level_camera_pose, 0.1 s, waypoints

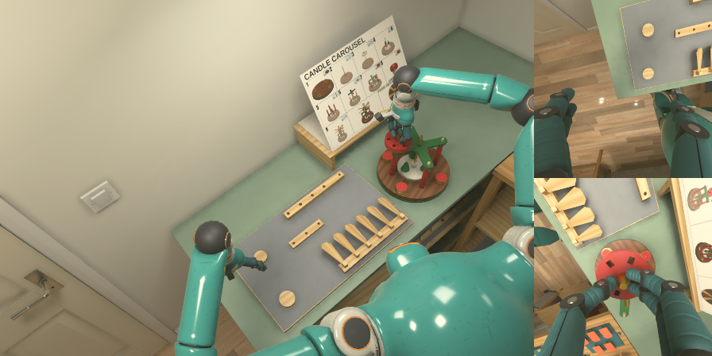R 268 1030 828, 3 100 1, -28 0 96, 12, tips 0 -17 147, 12 12 146, -12 13 149. L -218 972 371, -1 100 0, 93 1 38, 126, tips 0 75 145, 12 -74 147, -12 -74 147. Base. Camera 1286, -12 82 56, 99 14 0
R567758457503600501472500596012t500500500i500500500m500500500 L445743343499600500593501538126t500500500i500500500m500500500 B500500500

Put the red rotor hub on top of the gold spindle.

R578758461503600501472500596000t500503499i500498499m500497498 L446743343500600500593500538126 B500499500
